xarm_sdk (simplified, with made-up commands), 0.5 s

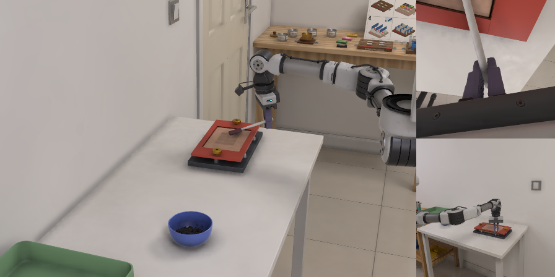R 674 -425 73, -12 -7 -99, 46 -89 0, 8. Base. Camera 276 1358 825, 30 -86 -41, -95 -33 0
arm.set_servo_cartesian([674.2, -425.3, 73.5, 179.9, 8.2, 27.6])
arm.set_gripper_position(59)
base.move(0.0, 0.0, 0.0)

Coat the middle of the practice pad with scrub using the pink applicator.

arm.set_servo_cartesian([673.2, -407.8, 73.8, 179.5, 10.3, 27.6])
arm.set_gripper_position(2)
base.move(-0.2, 0.0, 0.0)
